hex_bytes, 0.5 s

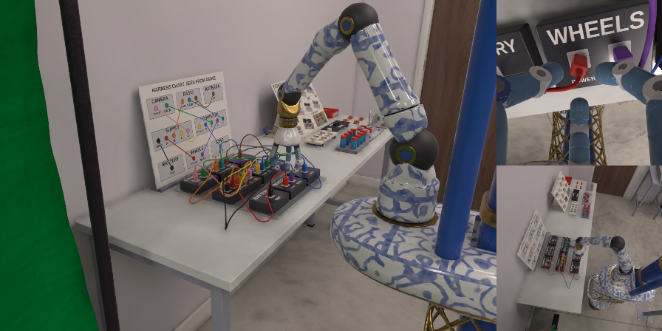R 128 479 1270, 0 100 0, 96 0 29, 31, tips 0 -24 147, 20 12 147, -21 12 147. Base. Camera 1375, 0 34 94, 100 0 0

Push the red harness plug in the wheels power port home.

7FE80B520800800800C68800800800800800800800800800800800800
